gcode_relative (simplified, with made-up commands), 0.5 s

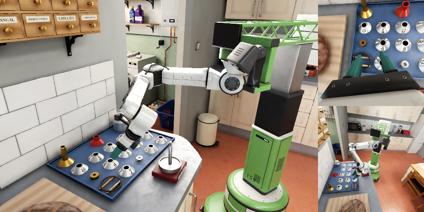R 878 -72 138, 39 -44 -81, -75 -66 0, 52. Base. Camera 1120 692 689, -46 -79 -40, -87 50 1

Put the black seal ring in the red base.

G91 G1 X45.1 Y31.3 Z-64.3 A1.7 B1.6 C0.1 S51.6
